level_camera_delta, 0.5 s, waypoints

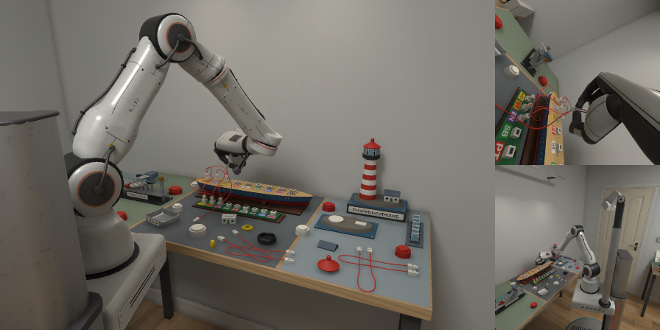R -74 371 1239, -4 75 66, -74 -47 48, 0, tips 25 53 154, 26 80 156, 9 65 87, -14 62 78, -32 60 71. Base. Camera 534, -1 29 96, 100 2 0

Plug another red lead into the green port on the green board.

R497565471519499451500t503512494i502488494m500500500r500499501l500500500 B500499500
